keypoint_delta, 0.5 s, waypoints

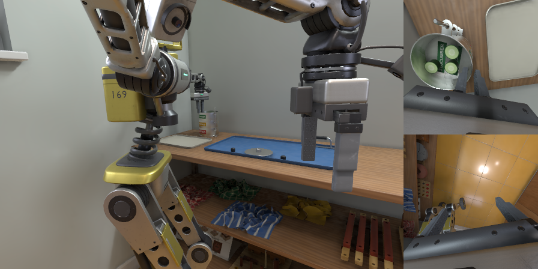R 171 120 327, 0 100 0, -10 0 -100, 110. L -15 165 1540, 0 100 0, -86 1 -51, 16. Base. Camera 332, -1 20 98, 100 4 0

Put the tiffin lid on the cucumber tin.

R500500500 L545484423501500492507499499 B500500500
